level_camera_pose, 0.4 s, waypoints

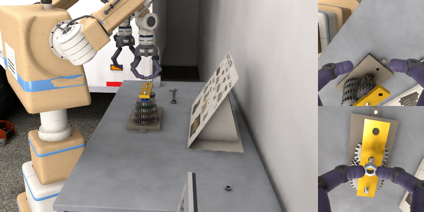R -48 396 1324, 0 100 0, 100 0 4, 13, tips 0 -16 130, 0 14 130. L -143 382 1455, 0 100 -1, 75 1 66, 48, tips 0 33 130, 0 -32 131. Base. Camera 562, 0 36 93, 100 -1 0
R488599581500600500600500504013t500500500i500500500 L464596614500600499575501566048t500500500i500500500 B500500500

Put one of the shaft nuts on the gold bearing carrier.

R488600580500600500600500507000t500503498i500496498
